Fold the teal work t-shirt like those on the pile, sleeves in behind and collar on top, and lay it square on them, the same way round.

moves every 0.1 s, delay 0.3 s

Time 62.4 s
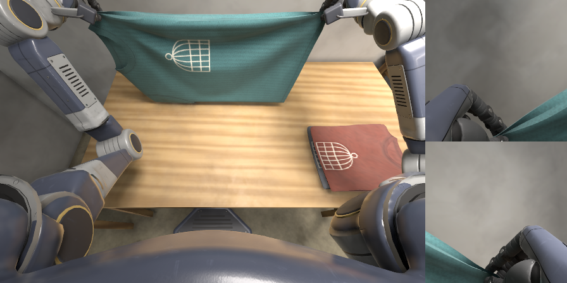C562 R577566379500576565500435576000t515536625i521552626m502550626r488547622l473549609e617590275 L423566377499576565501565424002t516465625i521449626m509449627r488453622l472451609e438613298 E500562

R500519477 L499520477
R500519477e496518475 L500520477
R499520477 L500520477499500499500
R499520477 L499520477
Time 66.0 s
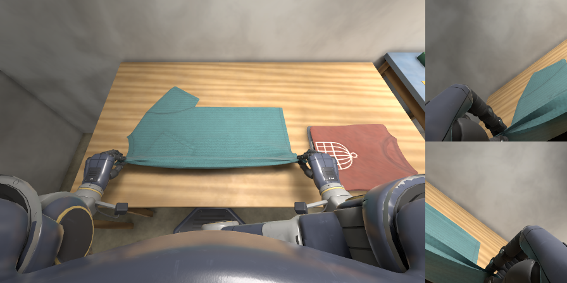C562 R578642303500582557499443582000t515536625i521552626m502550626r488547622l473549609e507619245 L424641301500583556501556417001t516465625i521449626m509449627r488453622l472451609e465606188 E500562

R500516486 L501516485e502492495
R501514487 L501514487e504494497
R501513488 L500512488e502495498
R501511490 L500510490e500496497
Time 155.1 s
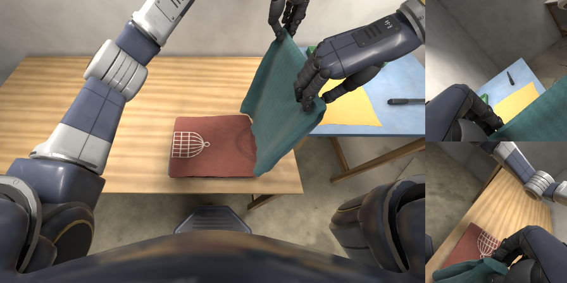C562 R549566303500600500400500501004t514542623i522561625m504561625r488555621l473557609e624564273 L547566358530595503405530493002t515467624i521450626m503451626r487453622l473451610e452564320 E500562

hold
R500500498 L501500498
R502500498 L502500498
R504501498 L504501498
R505502498 L507502498
R507503497 L509503498500501500500
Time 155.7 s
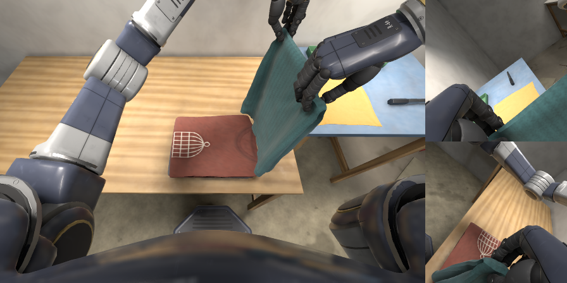C562 R550567303500600500400500501004t514542623i522561625m504561625r488555621l473557609e624565273 L548566358530595502405530493002t515467624i521450626m503451626r487453622l473451610e453565320 E500562

R509503497 L511504498
R510505497e504500486 L513506498
R510508497e506497480 L512509498500501500500
R503512497500500499500e504503487 L505512497
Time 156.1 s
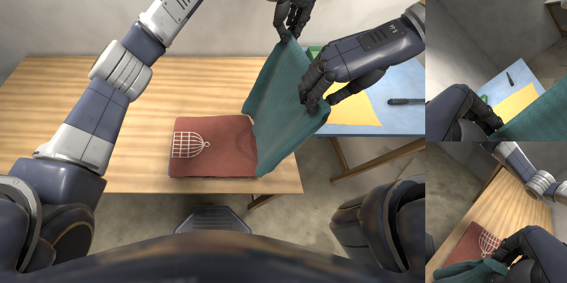C562 R553568303499600500400499501004t514542623i522561625m504561625r488555621l473557609e625567270 L552568358530595502405530494002t515467624i521450626m503451626r487453622l473451610e456564320 E500562

R495515498500500498500e500506498 L496515497
R487515499e499506503 L487515499500500499500
R481513499501501498500e498501506 L482513499500500498500
R479511498500500498500 L480511499
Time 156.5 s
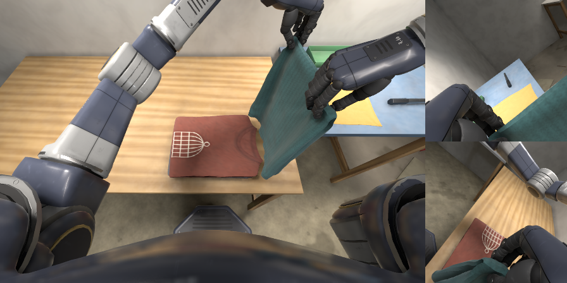C562 R556572302500600500400500501004t514542623i522561625m504561625r488555621l473557609e626568265 L556572357529596502405529495002t515467624i521450626m503451626r487453622l473451610e457567320 E500562

R479510498500500498500 L481510498500500499500
R480511498501500498500 L481511498500500499500
R481512498500500498500 L482511498500500498500
R481513499500500498500 L482512499
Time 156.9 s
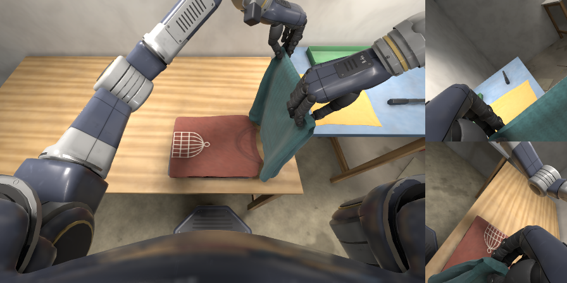C562 R549579302503600500400503502004t514542623i522561625m504561625r488555621l473557609e625568269 L549579357531595502405531495002t515467624i521450626m503451626r487453622l473451610e450575319 E500562

R481513499500500498500 L482513499500500499500
R481513499500500497500 L482514499500500498500e483513495
R482513499501500497500 L482514499500500498500
R482514498501500497500 L482514499500500498500
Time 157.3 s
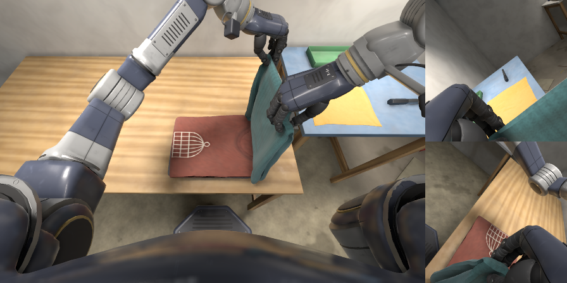C562 R541585302507600500400507501004t514542623i522561625m504561625r488555621l473557609e623568275 L541584357533594502406533495002t515467624i521450626m503451626r487453622l473451610e443582317 E500562

R482514498500500497500 L482514498
R482514499500501497500 L482514499500500498500
R482515499500501497500 L483514499500500498500
R482515499501500496500 L483515499500500498500
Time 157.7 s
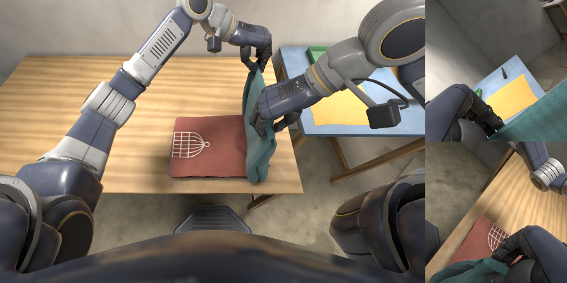C562 R533591302512599500401512501004t514542623i522561625m504561625r488555621l473557609e620566282 L534591357536593502407536495002t515467624i521450626m503451626r487453622l473451610e436588314 E500562

R482514499501500496500l500499500 L483515499500500498500
R483514499500500496500 L483514499500500498500
R483514499500500496500 L483514499500500498500
R483515499500500496500 L483515499500500498500
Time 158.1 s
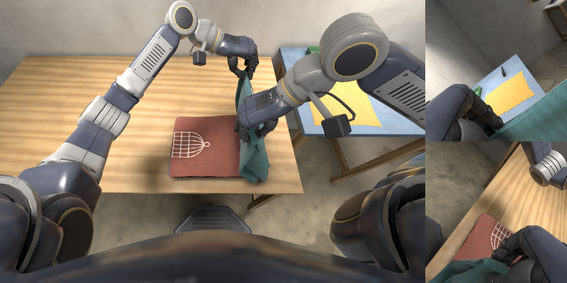C562 R526598302517599500402517502004t514542623i522561625m504561625r488555621l473557609e614564291 L526598357539592502408539495002t515467624i521450626m503451626r487453622l473451610e431595310 E500562

R482515499500500497500 L483515498500500497500
R482515499501500496500 L483515498
R483514499501500496500 L483515499500500498500e491510489
R483514499500500496500 L483515499501500497500e491509489
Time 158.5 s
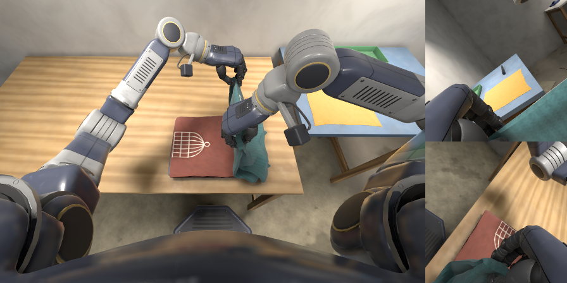C562 R518605302523597499403523502003t514542623i522561625m504561625r488555621l473556609e606563300 L519605357542591502409542495002t515467624i521449626m503451626r487453622l473451610e427602304 E500562

R483515499500500496500 L483515499e493510489
R483515499500500496500 L484515499500500498500
R483515498500500496500 L484514499500500497500
R483514498500500496500m501489496e475497515 L484514499
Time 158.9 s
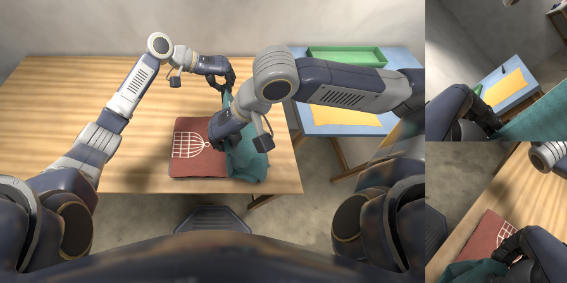C562 R511612302530596499405530502003t514542623i522560625m504561625r488554621l473556609e596562308 L512612357545589503411546495002t515467623i521449626m503451626r487453622l473451610e423607299 E500562

R483514499501500496500 L483515499500500498500
R483515499501500496500 L483515499500500498500
R483515499500500495500 L484515499500500498500
R483515499500500495500 L484515499500501497500
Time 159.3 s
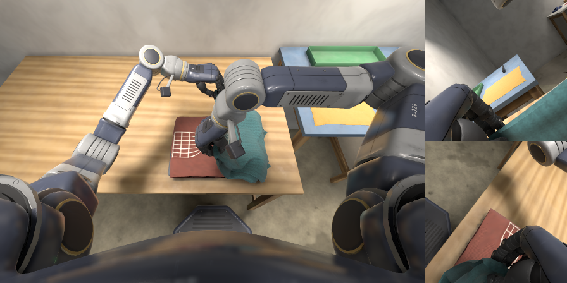C562 R504618302536593499407536502003t514542623i522560625m504561625r488554621l473556609e585561314 L505618357548588503413548495002t515467623i521449626m503451626r487453622l473451610e422612293 E500562

R484515499500500495500 L484515499500500497500
R484515499500500495500 L484515498500500498500
R483515499500500495500 L484514499500500498500
R483515499500500496500 L484514499500500498500
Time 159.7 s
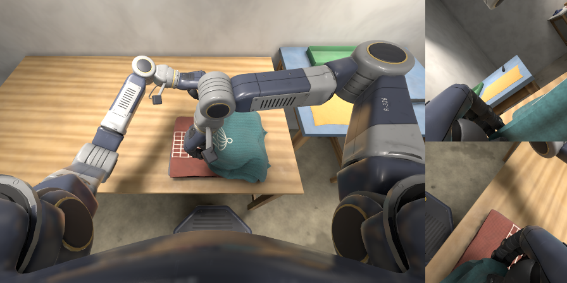C562 R497625302543590499410543502003t514542623i522560625m504560625r488554621l473556609e572563319 L498625357552585503415552495002t515467623i521449626m503451626r487453622l473451610e421616288 E500562

R483515499500500496500 L484515499500500498500
R483514499501500495500t505530484e472503502 L484515499500500497500e497501495
R483514499501500495500e472502501 L484514499500500497500
R483514499500500496500e472506499 L483514499501500498500
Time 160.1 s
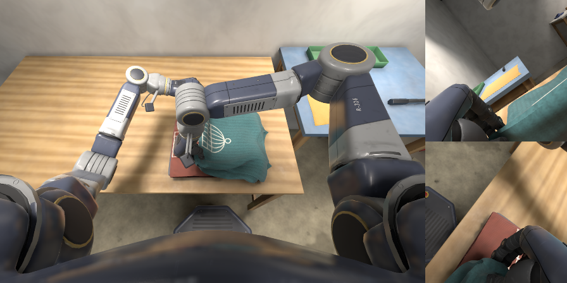C562 R489632302550587499413550501003t514542623i522560625m504560625r488554621l473556609e560566321 L491632356555584503417555495002t516466623i521449626m503451626r487453622l473451610e421618285 E500562

R483514499500500496500e474507498 L484514499501500498500
R483514499500500496500e474506497 L483513500500500497500
R483513499500500496500 L483513499500500497500
R484512499500500496500 L484511499500500498500
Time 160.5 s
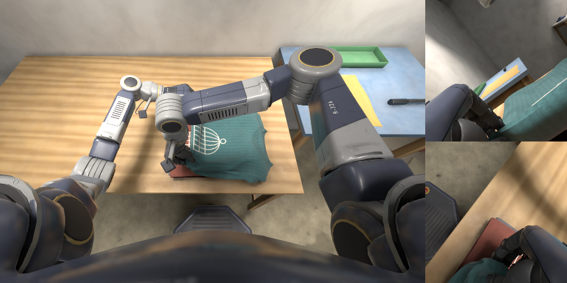C562 R482639302556583499417556501003t514542623i522560625m504560625r488554621l473556609e547568320 L483639356558581503419559496002t516466623i521449626m503451626r487453622l473451610e420619282 E500562

R485511499500500497500 L486510499500500498500
R487509499501500498500 L488509499500500498500
R489507499501500498500 L490507499
R492506499500500498500 L491506499500500499500
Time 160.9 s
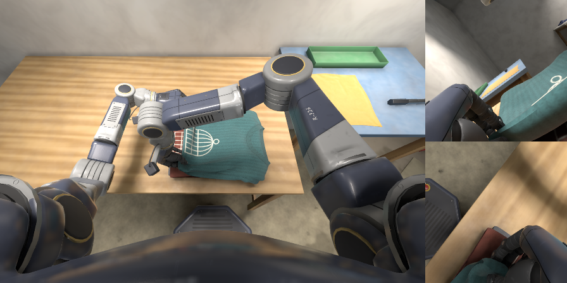C562 R474645302562579498421562501003t514542623i522560625m504560626r488554620l473556609e536571318 L476644356562578503422562496002t516466623i521449626m503451627r487453622l473451610e419619281 E500562

R493505499i498482493 L493505499
R495503499 L495503499
R497501499500500500500i499482493m500489495 L497502499500500500500
R498501499
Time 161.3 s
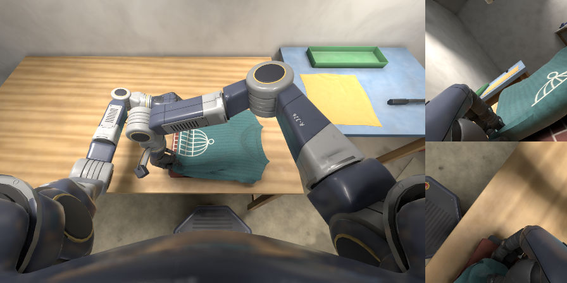C562 R470648302564576499424564501003t514542623i521560625m504561626r488554620l473556609e530573316 L471648356564577503423564496002t516466623i521449626m503450627r487453622l473451610e419619282 E500562

L500501499
hold
hold
hold
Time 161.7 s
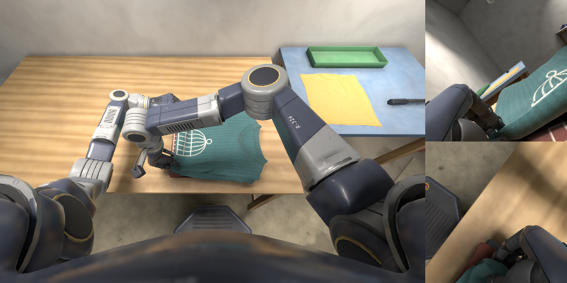C562 R468649302565576499424565501003t514542623i520560625m504560625r488554620l473556609e529573316 L470648357565576503424565496002t516466623i521449626m503450627r487453622l473451610e419619282 E500562

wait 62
R500500499 L499500499
R498499499 L498500499
R496498499 L497499500
R496498499 L495499500
R496498499 L494499499
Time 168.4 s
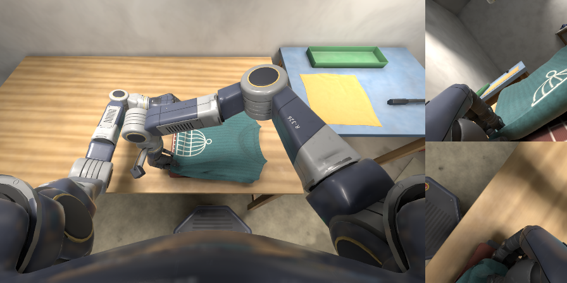C562 R468649302565576499424565501003t514542623i520560625m503560625r488554620l473556609e529573316 L469648356565576503424565496002t516466623i521449626m503450627r487453622l473451610e418619282 E500562

R495498498 L495499499
R496498498 L497499499
R498499499 L498499499
R499499499501500500500 L499499499
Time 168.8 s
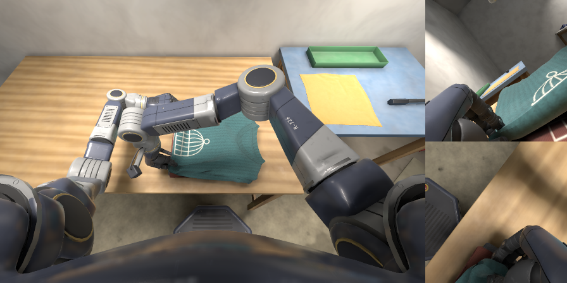C562 R465648302565576499424565501003t514542623i520560625m503560625r488554620l473556609e527573315 L467648357564576503424565496002t516466623i521449626m503450627r487453622l473451610e418618282 E500562

hold
hold
hold
hold
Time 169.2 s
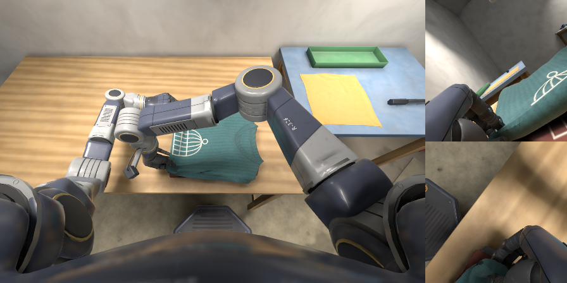C562 R465648301565576499424565502003t514542623i520560625m503560625r488554620l473556609e526573314 L466648357564576503424564496002t516466623i521449626m503450627r487453622l473451610e418618282 E500562

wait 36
Lt503468486
Rt505525488i500486494m501492496r500501500l499502501 L501499499501500500500t503472489i498518492m502508495r500496501l499497500
R501499500499500500500t503504497i500499498m501503499r500510501l499510501 Lt501490496i500500498m501493498r499486502l496487501
Rt501481501i500513500m500513500r500521501l498518501 Lt499511501i500481500m501480499r499477501l498478501
R501499499t501474502i500517501m500516500r500517501l500516500 L501499499t498518501i499477499m500478499r500477499l500478500
Rt501473501i500517500m500514500r500511500 L500498499t499520501i499479499m501482499r501485499
R500498499t500488500i500507500m500506500r500506500l501507499 Lt499512500i499490499r501492499l502492499
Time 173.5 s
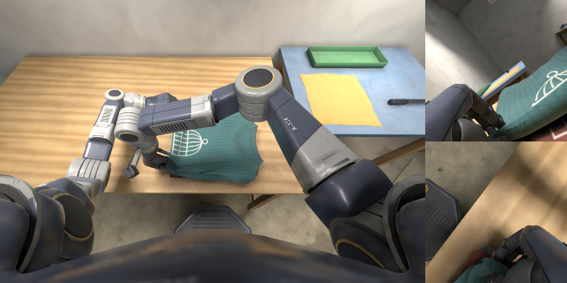C562 R465648302565576498424565501012t515538623i521564625m504566625r488565622l471567610e526573314 L466648357564576504424565496010t516466623i522443626m504441625r486440623l470438611e418618282 E500562

Rt500497500i500501500l501505499 L499499499t500510500i500497500m500497500l502495499
R499499499 L498499499t500509501l501497499
R497499499t500501500 L497499499
R496498499t500501500 L497499499t500507501i500501500
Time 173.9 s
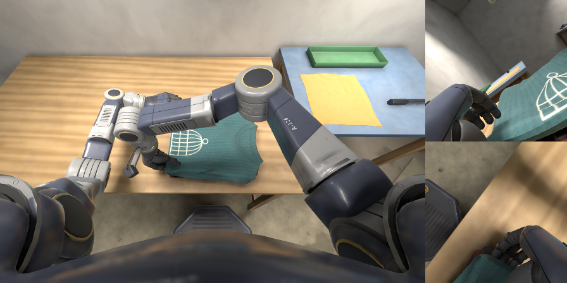C562 R464647302565576498424565501049t515514624i521579625m504578625r488577622l472579610e526573315 L466647357564576504424565496042t515480623i521423625m504423625r487424622l472422610e417618282 E500562

R495498499e494496498 L495499499
R494498500 L494498499
R493498500500500502500 L493497499500500501500t500497500
R492498498500500503500 L492498499500500503500t500495500
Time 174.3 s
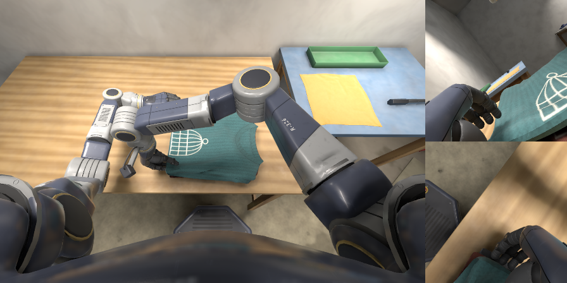C562 R462647301565576498424565501047t515515624i521578625m504578625r488578622l473580609e524572314 L464647357564576504424564496048t515487625i521424625m504424625r487423622l472421609e417617282 E500562

R491498498501500504500 L490497499500500504500
R489497499501500505500 L488496499500500505500
R487494499500500507500 L487494499500500507500e489492501
R487492499500500509500 L487492499500500509500
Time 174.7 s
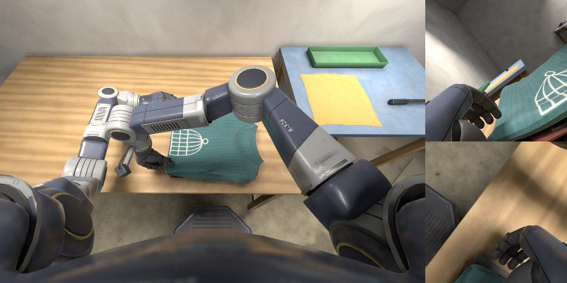C562 R458646301562579499421562501047t515516624i521578625m504578625r488578622l473580609e522572313 L460646357562579504421562496045t515484625i521424625m504424625r487423622l472421609e415616282 E500562

R488489500500500510500 L488488499500500510500
R489486500500500511500 L489485498499500511500
R490482499501500513500 L490481499499500512500
R493479499501500513500e515493507 L492479499499500513500
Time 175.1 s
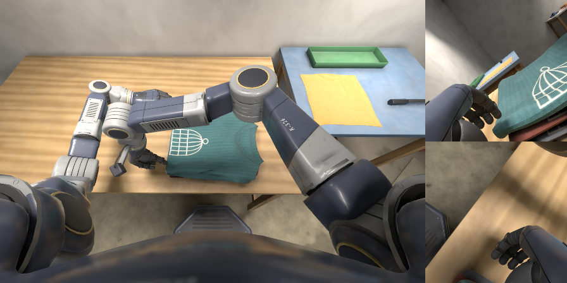C562 R452643302551586499414551501047t515516624i521578625m504578625r488578622l473580609e524572314 L454643357551586504414551496044t515483625i521424625m504424625r487423622l472421609e411613282 E500562

R496477499500500512500e516493507 L496477499500500513500
R498477499500500511500e519493507 L498477499500500511500
R499482499500500509500 L499481499499500509500
R500486499500500506500 L500486499500500506500
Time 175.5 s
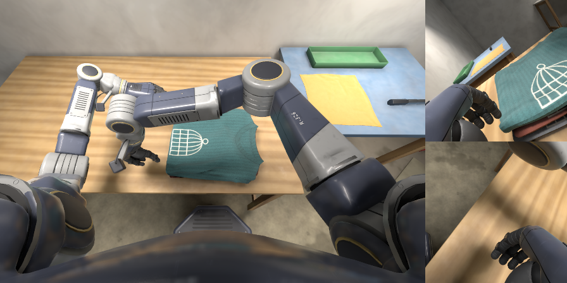C562 R447635302534594499406534501047t515516624i521578625m504578625r488578622l473580609e531569317 L449635357534594503406534495044t515483625i521424625m504424625r487423622l472421609e406609283 E500562

R501493499500500503500 L501493499500500503500
R501498499
hold
hold
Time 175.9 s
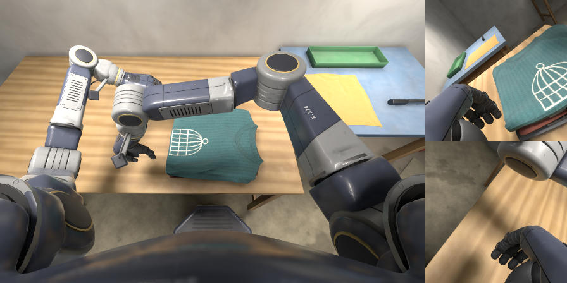C562 R446629302525597499403525501047t515516624i521578625m504578625r488578622l473580609e535568318 L448629357524597502403524495044t515483625i521424625m504424625r487423622l472421609e404605285 E500562

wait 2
R502500499 L502499498
R504500499 L504499499
L504499499
hold
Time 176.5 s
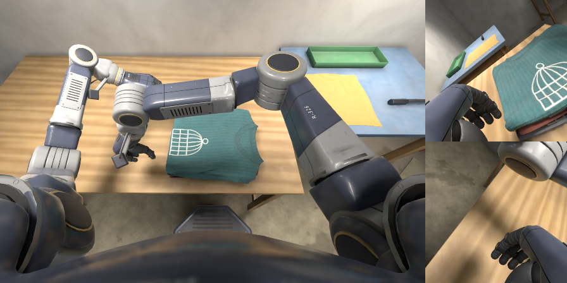C562 R446629302525597499403525501047t515516624i521578625m504578625r488578622l473580609e535568318 L448629357524597502403524495044t515483625i521424625m504424625r487423622l472421609e404605285 E500562

hold
hold
R501498499 L500498499
R501495499e500496500 L501495499e499493501
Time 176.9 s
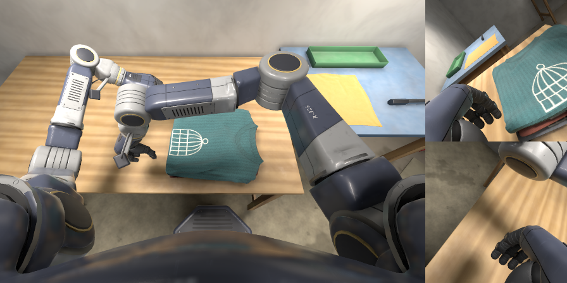C562 R447629302525597499403525501047t515516624i521578625m504578625r488578622l473580609e536568318 L449629356524597502403524495044t515483625i521424625m504424625r487423622l472421609e404606285 E500562

R501490499e500490500 L501489499e499487501
R501484499e500485500 L501484499e500483501
R501480499e500482500 L501480498e500480502
R501476499e500479500 L501475499e500478502
R501475499e500478500 L501474499e500478503
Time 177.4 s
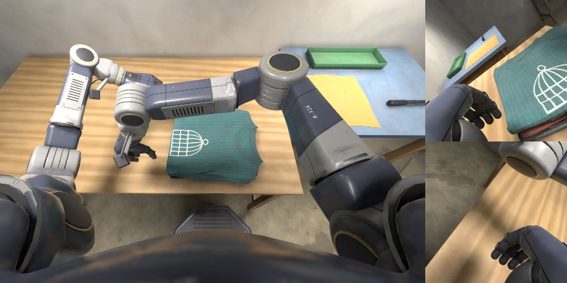C562 R447629301525597499403525501047t515516624i521578625m504578625r488578622l473580609e536567318 L449629356524597502403524495044t515483625i521424625m504424625r487423622l472421609e404604285 E500562

R501477499e500480500 L502478499e500479502
R501479499e500482500 L501480499e501480501
R501480499e500481500 L501479499e501479501
R501479499e500480500 L501479498e501479501
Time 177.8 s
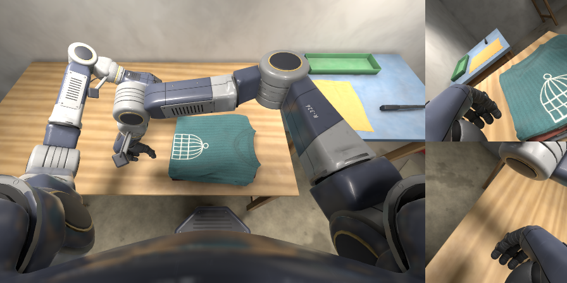C562 R447627302525597499403525501047t515516624i521578625m504578625r488578622l473580609e536566319 L449627357524597502403524495044t515483625i521424625m504424625r487423622l472421609e403603285 E500562

R501479498e500480500 L501479498e500478501
R501479498e500480500 L501478499e500478502
R501479499e500480500 L501478499e500479502
R501480499e500481500 L501480499e501480502
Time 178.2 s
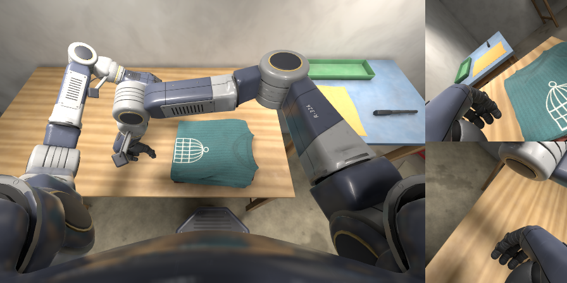C562 R447627302525597499403525501047t515516624i521578625m504578625r488578622l473580609e536566318 L449627356524597502403524495044t515483625i521424625m504424625r487423622l472421609e404604285 E500562

R501480499e500481500 L501480499e501480501
R501480499e500481500 L502480499e501479501
R501479499e500480500 L502479498e500478501
R501479499e500480500 L501479498e500478501
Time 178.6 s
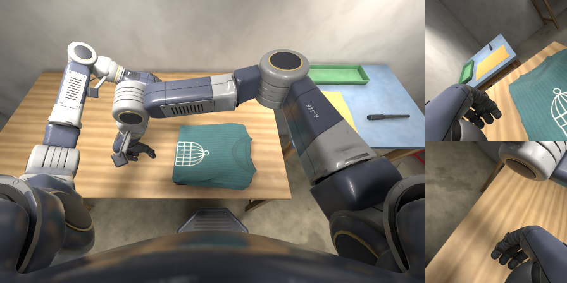C562 R447627301525597499403525501047t515516624i521578625m504578625r488578622l473580609e536566318 L449627356524597502403524495044t515483625i521424625m504424625r487423622l472421609e404604285 E500562

R501478499e500480500 L501478499e501478502
R501479499e500479500 L501478499e501478502
R501480499e500480500 L501480499e501479501
R501483498e500482500 L501483499e501480501
